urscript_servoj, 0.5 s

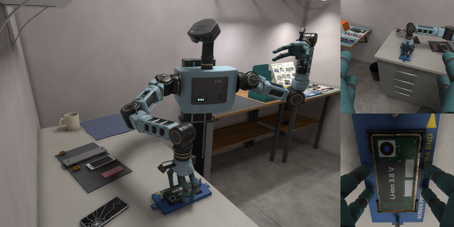R joints 66 41 -65 82 -109 96 17, 543 -242 902, 0 0 -100, -94 -33 0, 68, tips 19 -42 131, 19 42 131, -19 42 131, -19 -42 131. L joints 22 64 56 121 -50 96 -89, 291 301 1330, 55 -78 -30, -81 -58 4, 112, tips 19 66 131, 19 -66 131, -19 -66 131, -19 66 131. Torso joints 691. Base. Camera 1184 -394 1440, -92 16 -35, 17 98 -1
servoj([1.1602, 0.7226, -1.1386, 1.4305, -1.8977, 1.6688, 0.2891]) # right
rq_move(100) # right
set_thumb([0.019, -0.042, 0.131]) # right
set_index([0.019, 0.042, 0.131]) # right
set_middle([-0.019, 0.042, 0.131]) # right
set_ring([-0.019, -0.042, 0.131]) # right
servoj([0.3821, 1.1194, 0.9739, 2.1141, -0.8726, 1.6684, -1.5453]) # left
rq_move(0) # left
set_thumb([0.019, 0.066, 0.131]) # left
set_index([0.019, -0.066, 0.131]) # left
set_middle([-0.019, -0.066, 0.131]) # left
set_ring([-0.019, 0.066, 0.131]) # left
set_torso([0.691])
set_base([0.000, 0.000, 0.0000])

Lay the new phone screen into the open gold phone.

servoj([1.1837, 1.0046, -1.0953, 1.7623, -1.8811, 1.7614, 0.2770]) # right
rq_move(102) # right
set_thumb([0.019, -0.043, 0.131]) # right
set_middle([-0.019, 0.041, 0.131]) # right
servoj([0.3825, 1.1199, 0.9742, 2.1147, -0.8720, 1.6682, -1.5444]) # left
